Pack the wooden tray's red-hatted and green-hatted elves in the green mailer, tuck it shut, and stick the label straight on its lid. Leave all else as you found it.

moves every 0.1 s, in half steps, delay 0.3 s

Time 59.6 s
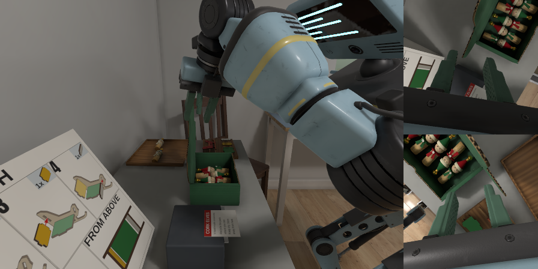C520 R498546429488598481410498544036e559516490 L493535366476591535597518518036e551531302

R476492517500464498500 L486522502486516483500
R481494512500472498500 L492514499489512487500
R487496507500480500500 L496510498491508491500e499474528
L498504498495504494500
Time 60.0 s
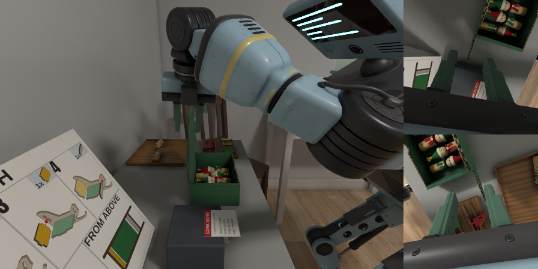C520 R493544433496598479401500517036e557516484 L488542368494596526600506502036e549525313

R498498500502498500500
hold
hold
R500518498 L500518504
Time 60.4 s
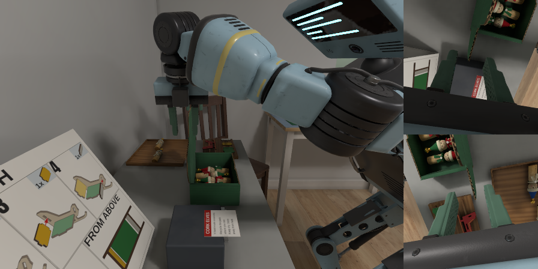C520 R490544434499598479400500504036e556515479 L488544367501598521600500496036e548520319

R500536496 L501538510
R497552492500498502500 L502554514498500500500
R499556490 L502558514
R501550492 L501550512
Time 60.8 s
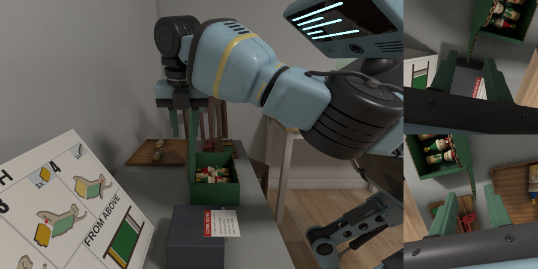C520 R490546434500598479400500504036e556516479 L488546368501598521600500496036e548521319

R499536494 L501538508
R500520496 L501520506
L500506502
hold
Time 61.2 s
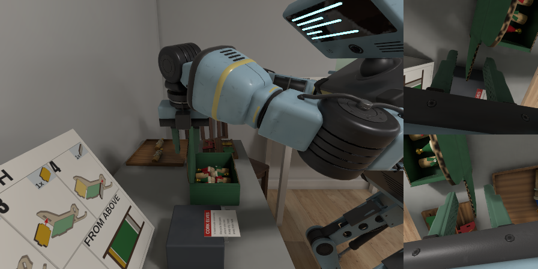C520 R490557432499598480400499503036e555522481 L488558371501598520600500496036e547528317

hold
R500498500500500500464 L500500500500500500464
hold
R500500500
hold
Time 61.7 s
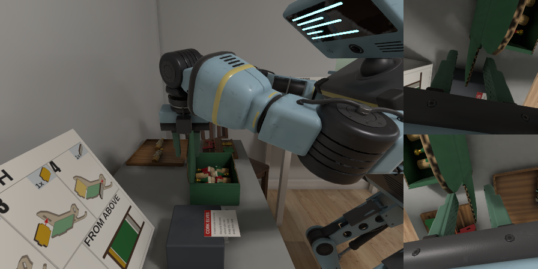C520 R490559432499598480400499503036e555523482 L488559371501598520600500496036e547529317

hold
hold
L500500500500498502500
R502500500498508500500 L502500500500490502500
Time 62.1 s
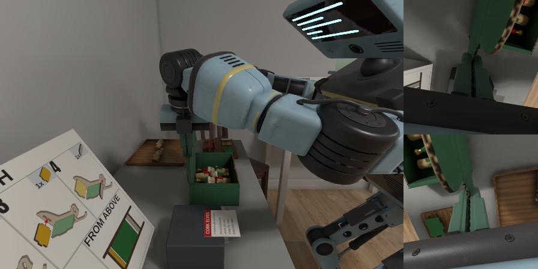C520 R490559432499598480400499503002e555523482 L488559371501598520600500496002e547529317

R504500500498520500500 L502500502500480500500
R506500499500528500500 L504500502500472500500
R508500497500534500500 L508500501500466500500
R508500497500538500500 L508500501500462500500
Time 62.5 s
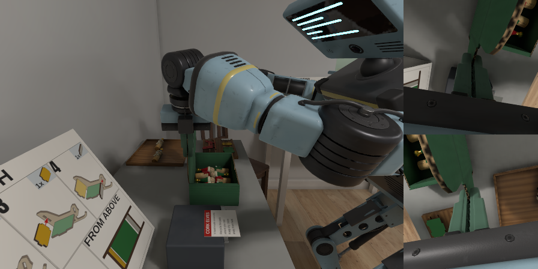C520 R490559432498598480400499508002e555523482 L489559371499598520600501502002e547529316

R508500497498538500500 L508500503500462500500
R508500497498538500500 L508500503500462500500
R508500495500538500500 L508500503500462500500
R508500495500538498500 L506500503502462500500
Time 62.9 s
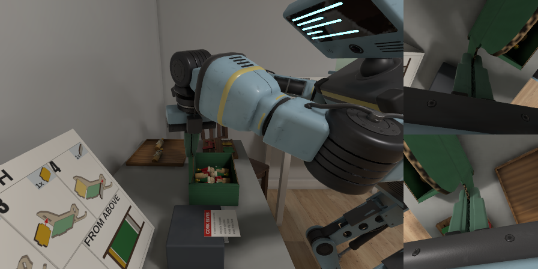C520 R492559432492598481406499534002e556523486 L490559372494598520596501528002e548530313

R507502493500538498500 L507500505500462500500
R506502495500538500500 L505500506500462500500
R505500493500538500500e502488500 L505500506500462500500
R505500493500538500500 L507500505500462500500
